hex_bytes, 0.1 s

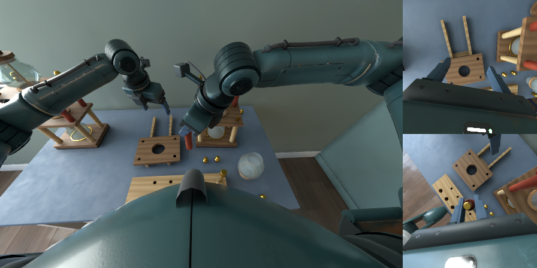R -43 279 254, -47 86 19, 38 0 92, 21. L -172 330 400, 8 97 25, 96 0 -30, 84. Base. Head -3 50. Camera 533, 0 77 64, 100 0 0

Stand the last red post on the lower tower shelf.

7B091277C7B3801888D7B8008008008008008003B8800800800800800
